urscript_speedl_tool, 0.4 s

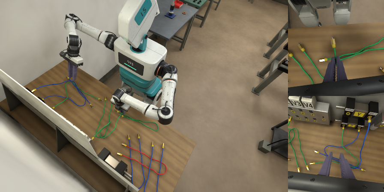R -410 855 719, -21 93 -29, -83 -1 56, 26. L -62 1040 573, 7 99 12, 87 0 -49, 5. Base. Camera 1095, 8 82 57, 100 -9 0

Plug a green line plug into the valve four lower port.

speedl(in_tool([0.000, 0.000, 0.000, 0.00, 0.00, 0.00]), a=5) # right
rq_move(204) # right
speedl(in_tool([0.023, 0.099, 0.060, -0.09, 0.00, 0.73]), a=5) # left
rq_move(254) # left
set_base([0.000, 0.000, 0.000])
